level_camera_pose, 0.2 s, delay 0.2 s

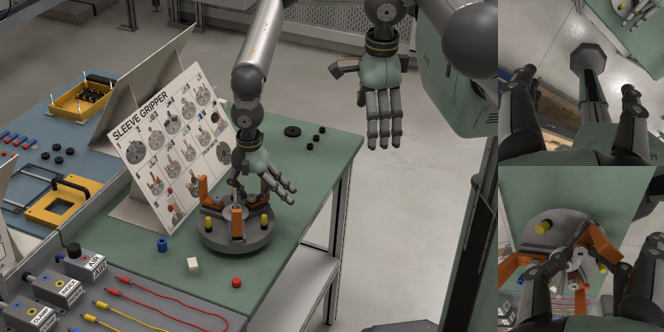R 0 1017 1285, 4 100 0, 98 -4 -22, 22, tips 0 -22 144, 23 98 133, 0 18 146, -23 100 132. L 234 679 1089, 0 100 0, -14 0 99, 126, tips 0 76 145, 23 -74 147, 0 -74 147, -23 -74 147. Base. Camera 1119, 0 59 81, 100 1 0
R500754571504600500598496478022t500500500i500500500m500500500r500500500 L558670522500600500486500599126t500500500i500500500m500500500r500500500 B500500500

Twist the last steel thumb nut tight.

R500754571503600497558496419004t500512495i500498502m500481492r500496503
